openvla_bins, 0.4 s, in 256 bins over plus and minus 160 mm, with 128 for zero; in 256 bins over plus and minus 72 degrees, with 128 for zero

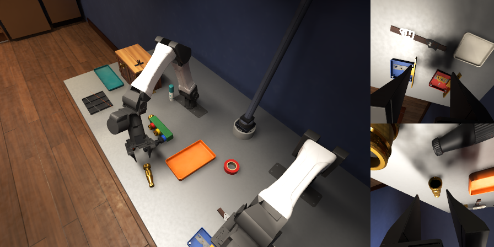R -171 135 883, 19 95 25, 92 -26 28, 52. L 176 325 632, 1 63 77, 70 54 -46, 75. Camera 807, 0 -66 -75

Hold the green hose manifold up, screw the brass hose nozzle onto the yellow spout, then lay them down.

138 147 134 127 132 131 177 128 128 128 128 128 128 255
